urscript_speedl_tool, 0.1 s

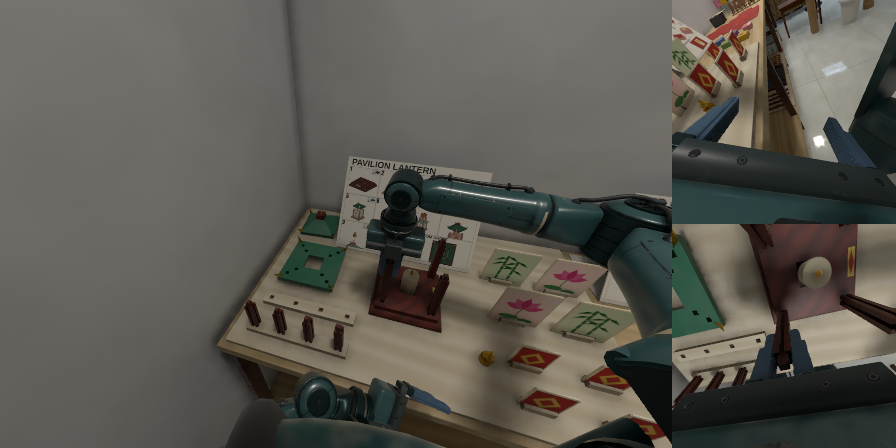R 121 428 378, 0 100 0, 96 0 -28, 18. L 153 532 93, 90 39 -21, -41 55 -73, 110. Base. Camera 591, 0 62 79, 100 0 0

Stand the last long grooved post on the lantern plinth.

speedl(in_tool([0.000, 0.003, 0.023, 0.00, 0.00, 0.00]), a=5) # right
rq_move(255) # right
speedl(in_tool([0.000, 0.000, 0.000, 0.00, 0.00, 0.00]), a=5) # left
rq_move(0) # left
set_base([0.000, 0.000, 0.00])
